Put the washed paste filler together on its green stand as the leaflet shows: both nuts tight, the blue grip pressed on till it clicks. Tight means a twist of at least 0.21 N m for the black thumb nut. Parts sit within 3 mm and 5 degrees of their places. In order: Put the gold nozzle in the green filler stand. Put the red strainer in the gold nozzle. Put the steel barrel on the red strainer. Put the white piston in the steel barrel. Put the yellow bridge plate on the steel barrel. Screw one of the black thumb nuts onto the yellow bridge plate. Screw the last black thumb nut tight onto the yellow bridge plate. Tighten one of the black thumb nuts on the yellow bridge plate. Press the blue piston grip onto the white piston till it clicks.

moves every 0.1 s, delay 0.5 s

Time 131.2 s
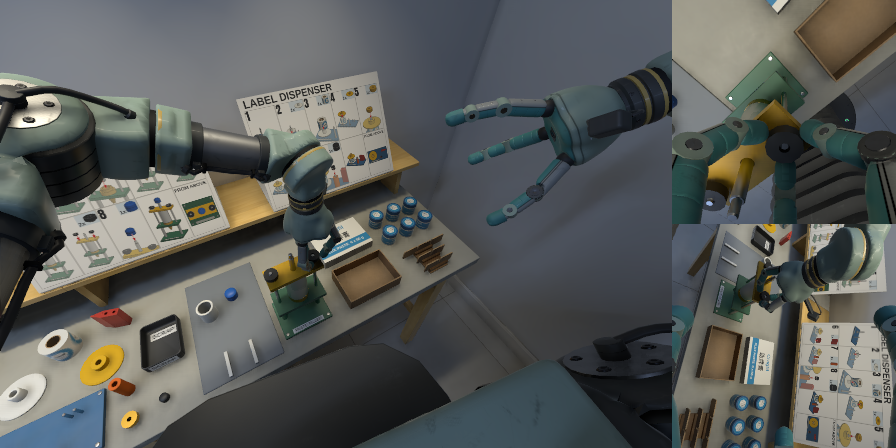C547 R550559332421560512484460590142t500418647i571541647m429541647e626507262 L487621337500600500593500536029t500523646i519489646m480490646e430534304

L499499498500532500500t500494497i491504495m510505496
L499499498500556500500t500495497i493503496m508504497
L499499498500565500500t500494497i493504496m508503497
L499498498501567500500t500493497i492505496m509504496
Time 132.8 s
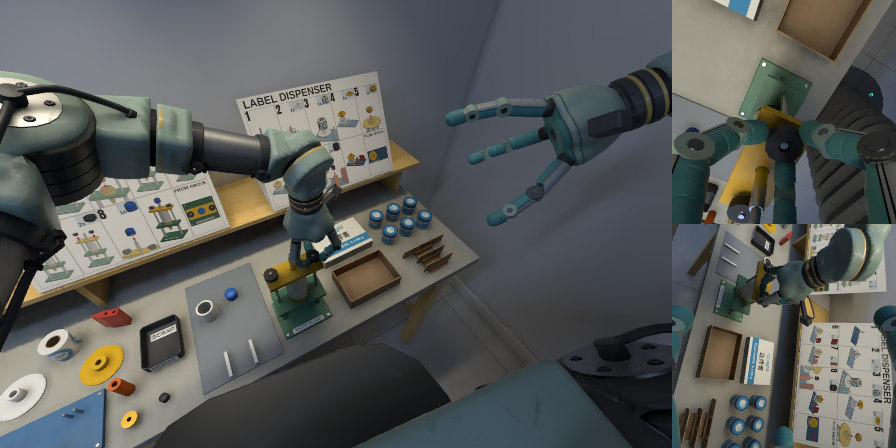C547 R550559331421560512484460590142t500418647i571541647m429541647e626507261 L487621337500600500600500498028t500522646i519489646m481490646e431534304

L499498498501461500500
L499498498501497500500t500497499i497501499m502501499
L500499499501532500500t500493497i492504495m507504496
L500499499500556500500t500489496i487507493m511507494
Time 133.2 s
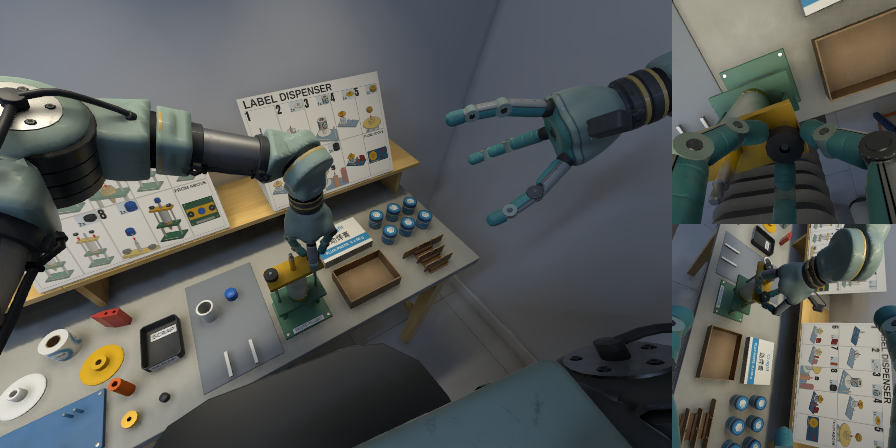C547 R550559332421560512484460590142t500418647i571541647m429541647e626507262 L487621338500600500572500569029t500523646i519489646m480489646e430535304

L500499499500565500500t500489495i487509492m513507493
L500498499500567500500t500490496i488509493
L500498498500567500500
L500498498500563500500
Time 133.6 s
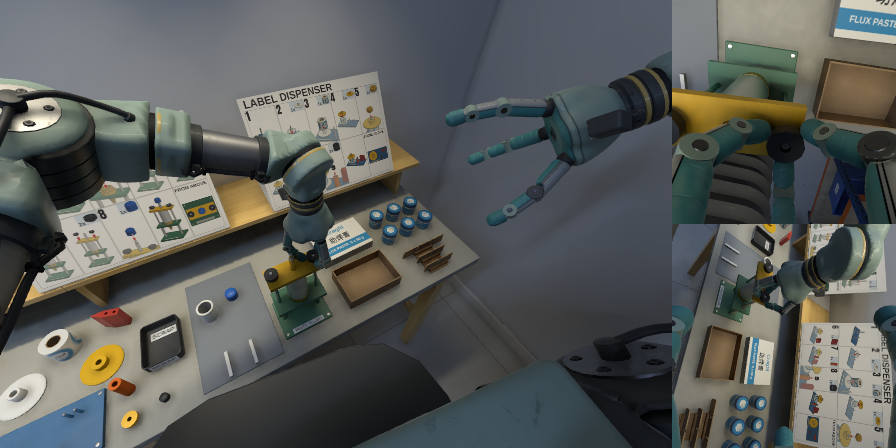C547 R550559332421560512484460590142t500418647i571541647m429541647e626507262 L487621337500600500545500589027t500523647i518490647m481489647e430535304

L500498498500555500500t500493498i491507496m510505496
L500498498500531500500t500498499i497503499m503502499
L499498498500503500500t500501500i501500500m499500500
L499498498500471500500t500502500i501499500m498499500
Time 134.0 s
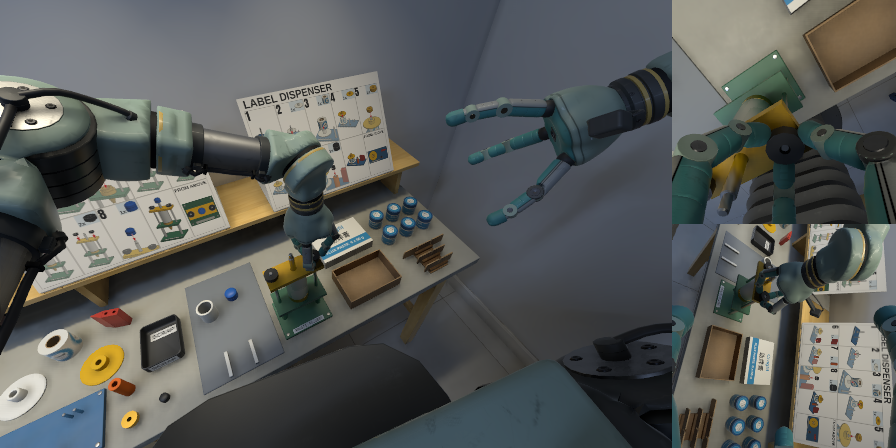C547 R550559331421560512484460590142t500418647i571541647m429541647e626507261 L487621338500600500594500535025t500521646i516489646m482490646e430535304

L499498498500450500500
L499498498500438500500
L499499498500434500500
L499499498500433500500t500499500i500500499e502502501
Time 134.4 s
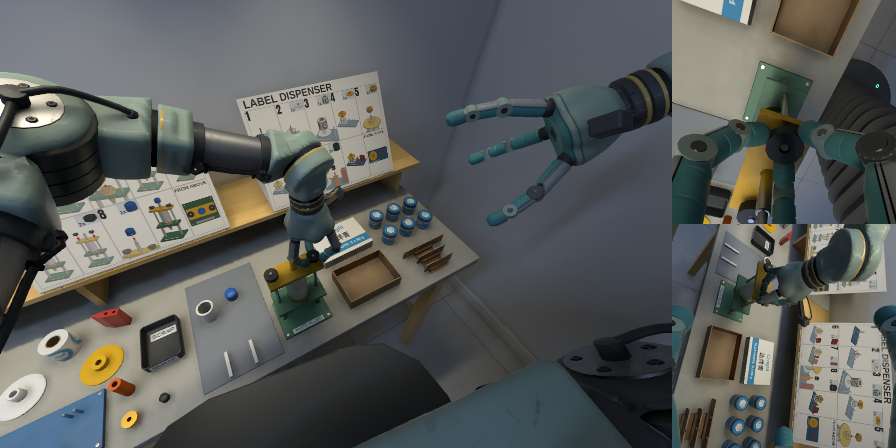C547 R550559331421560512484460590142t500418647i571541647m429541647e626507261 L487621338500600500598500480026t500522646i517489647m482490646e431534304

L499499498500436500500
L499499499501455500500
L500499499501476500500
hold
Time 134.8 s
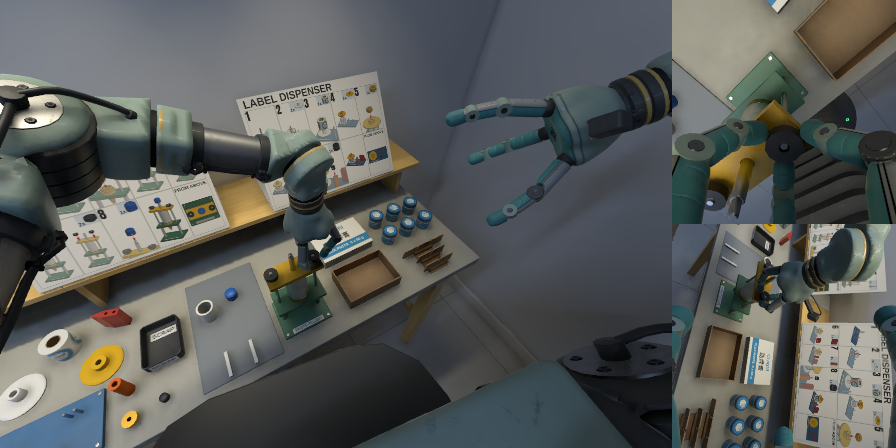C547 R550559331421560512484460590142t500418647i571541647m429541647e626507262 L487621338500600500594500535029t500523646i518488647m480489646e431534304

hold
L499498498
L499498498500499500500t500496501i499502501m503501501
L499498498500490500500i498503501m503502501
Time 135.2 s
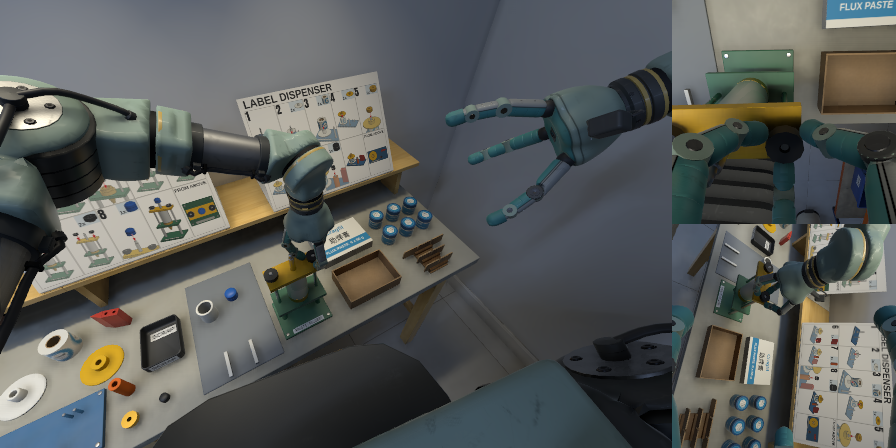C547 R550559331421560512484460590142t500418647i571541647m429541647e626507262 L487621338500600500551500586029t500523646i518488646m480489646e430535304

L499499498500485500500t500499500m504502500
L499499498500504500500t500496498i497503498m504503498
L499500498500533500500t500492496i491504495m508505495
L499499499500556500500t500490495i489505494m510506494
L499499499500565500500t500489495i489506494m512506494
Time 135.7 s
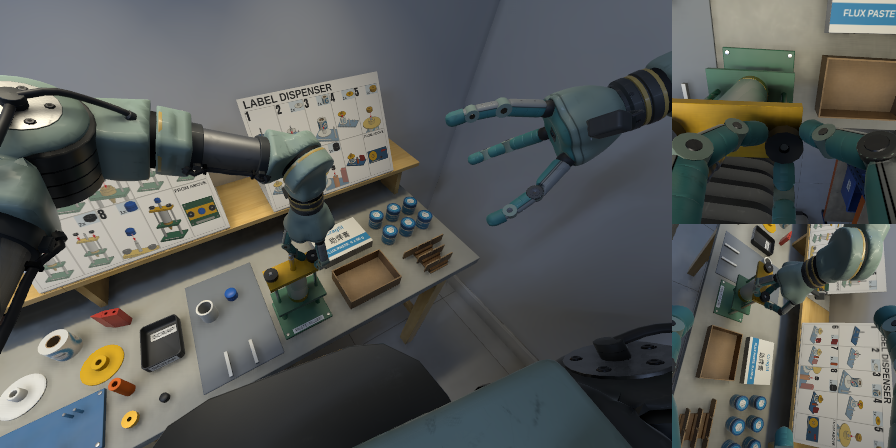C547 R550559332421560512484460590142t500418647i571541647m429541647e626507262 L487621338500600500548500588029t500522647i518488646m480489646e430534304

L499498498500567500500
L499498498500567500500m512507494
L499498498500564500500i490507495
L499498498500555500500t500492497i492505496m509505496
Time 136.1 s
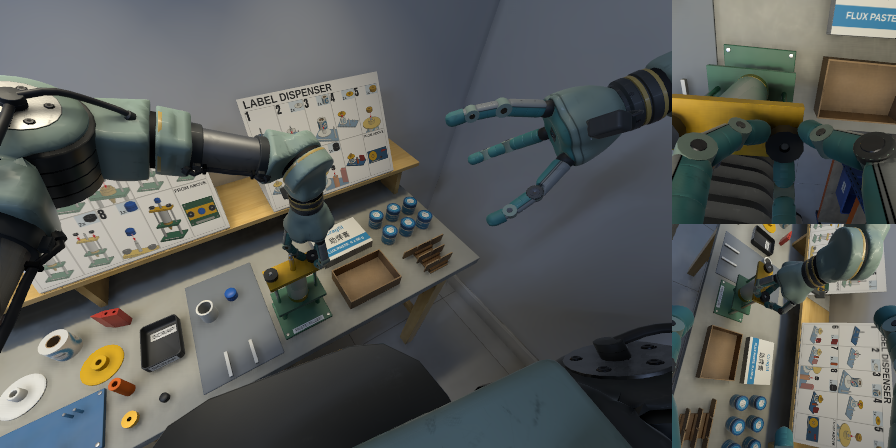C547 R550559332421560512484460590142t500418647i571541647m429541647e626507262 L487621338500600500551500586025t500521647i517490646m482490647e430534304

L499498498500531500500t500497499i497502499m503502499
L499498498500502500500t500501500i501500500m499499500
L499498498500471500500t500502500i502499500m498499500
L499498498500450500500t500502500m498499500
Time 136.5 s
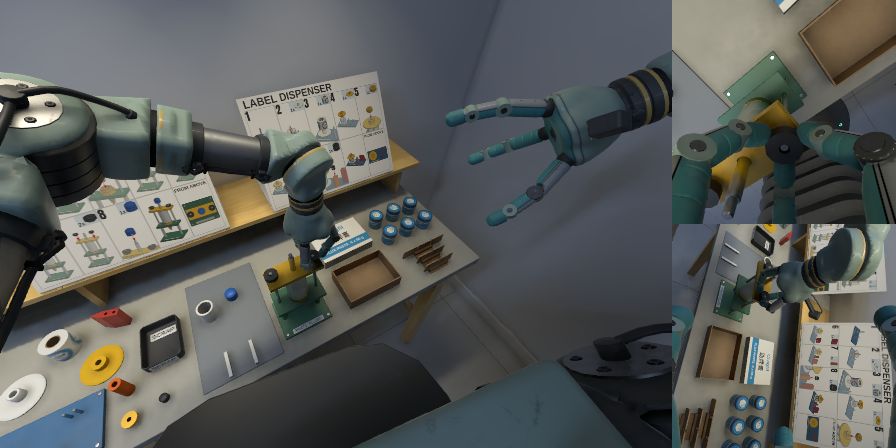C547 R550559331421560512484460590142t500418647i571541647m429541647e625507261 L487621337500600500597500525024t500520646i517489646m482490646e431534304

L499499498500438500500
L499499498500434500500
L500499499500433500500
L500499499501434500500t500495500i498502501m503501501
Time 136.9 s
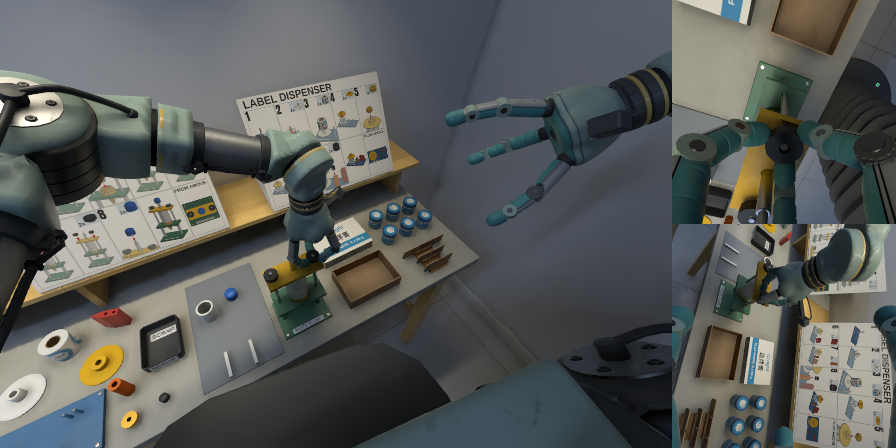C547 R550559331421560512484460590142t500418647i571541647m429541647e625507261 L487621338500600500598500481026t500521647i517489646m481490646e431534304

L500499499501444500500m504502501
L499499498500461500500i497502501m504502500
L499499498500497500500t500496498i495502498m505503497
L499499498500531500500t500492496i490505495m509506495
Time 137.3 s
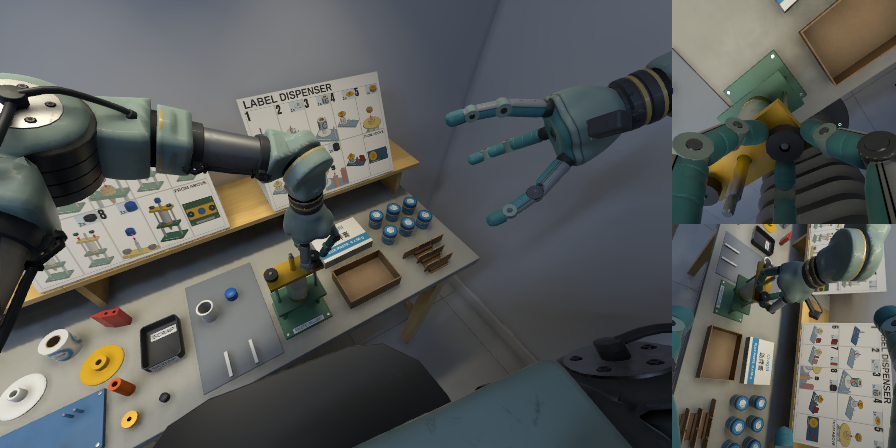C547 R550559331421560512484460590142t500418647i571541647m429541647e626507262 L487621337500600500590500545030t500523647i519488646m480489646e431534304

L499499498500556500500m509506495
L499498498500565500500t500492496i491506495m511505495
L499498498500567500500t500490495i489507493m513506493
L499498498500567500500
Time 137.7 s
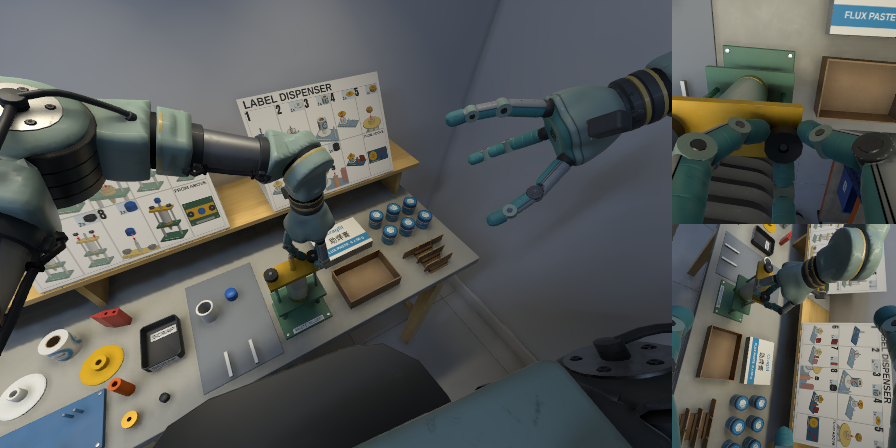C547 R550559332421560512484460590142t500418647i571541647m429541647e626507262 L487621338500600500542500591026t500521648i519490647m481489648e430535304

L499498498500564500500i489507494
L499498498500556500500t500492497i492506496m510504496
L499498498501531500500t500497499i497502499m503501499
L499497498501502500500t500501500i500499500m499500500
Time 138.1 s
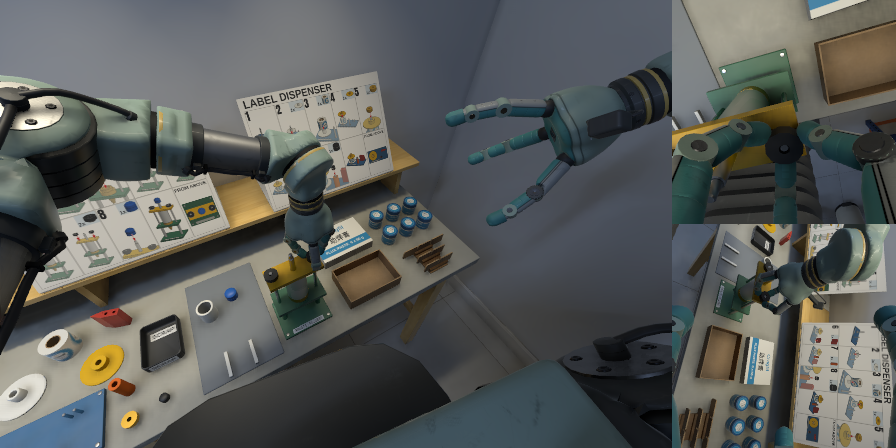C547 R550559331421560512484460590142t500418647i571541647m429541647e626507261 L487621337500600500579500561024t500520647i517490646m481491647e430535304

L499498498500471500500t500502500i501499500m498499500
L499498498500450500500t500502500i501499500m498499500
L499499499500438500500
L499499499500434500500
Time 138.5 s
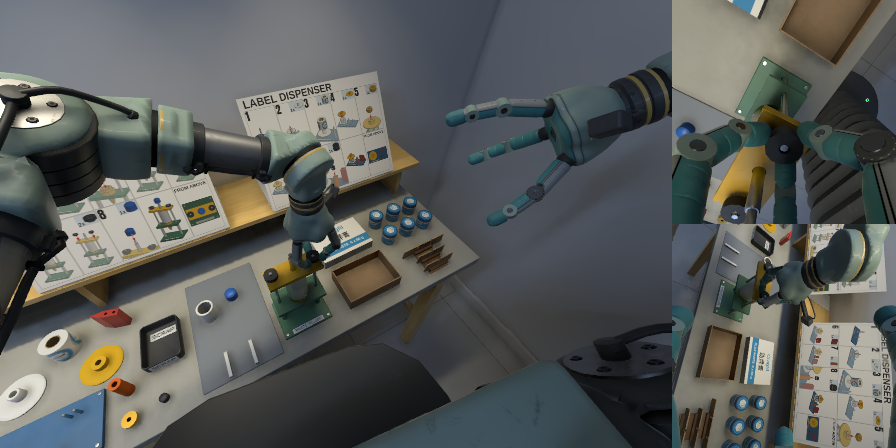C547 R550559331421560512484460590142t500418647i571541647m429541647e625507261 L487621337500600500599500489024t500520646i517490646m482491646e431534304

L499499499500433500500
L500499498500434500500t500496500i497502500m504501500
L500499498500444500500t500497499i497502499m504501499
L500499498500461500500t500493497i492505496m510504496
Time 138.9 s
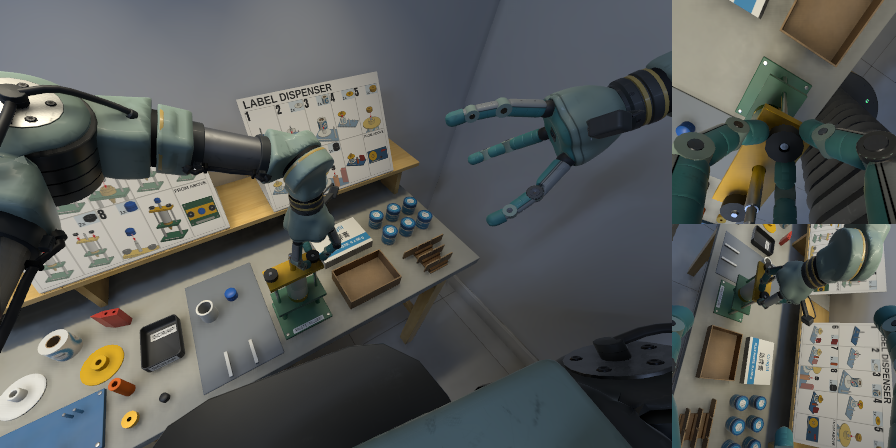C547 R550559331421560512484460590142t500418647i571541647m429541647e626507261 L487621337500600500600500507029t500523647i519489646m480490646e431534304

L499498498500497500500t500489495i487507493m513508493
L499498498501531500500
L499498498501556500500m511508494
L499498498500565500500
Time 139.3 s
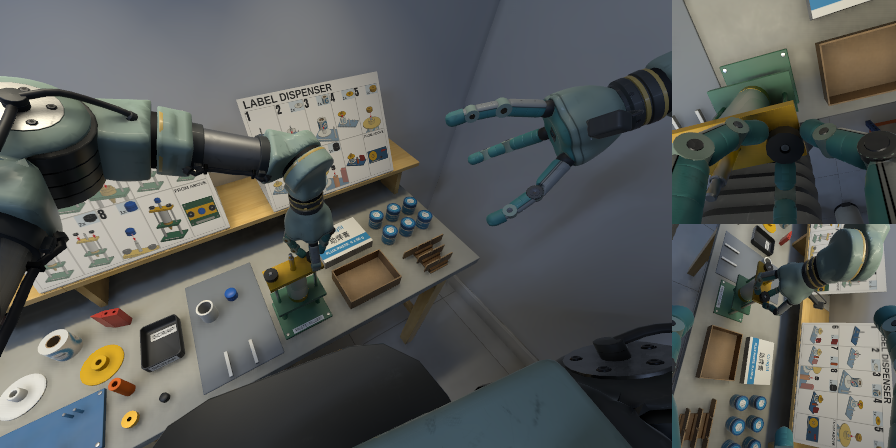C547 R550559332421560512484460590142t500418647i571541647m429541647e626507262 L487621338500600500565500576029t500523647i519489646m480490647e430535304

L500498498500567500500m512506494
L500498498500567500500
L499498498500564500500
L499498498500556500500t500493497i492506496m510504496
